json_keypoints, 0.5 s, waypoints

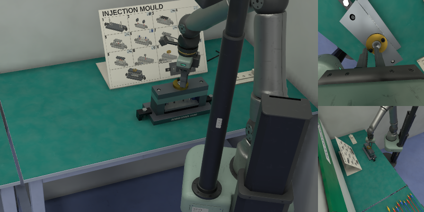R 349 257 142, 0 0 -100, 99 -13 0, 17. Base. Camera -1151 245 1173, 79 5 -61, 11 -99 7
{"arm": {"points": [348.8, 256.8, 261.6, 330.8, 259.4, 141.5, 367.1, 254.5, 141.6]}, "base": [0.0, 0.0, 0.000]}

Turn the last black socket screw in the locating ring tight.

{"arm": {"points": [348.6, 257.3, 261.0, 338.0, 242.5, 141.0, 359.3, 272.3, 141.0]}}
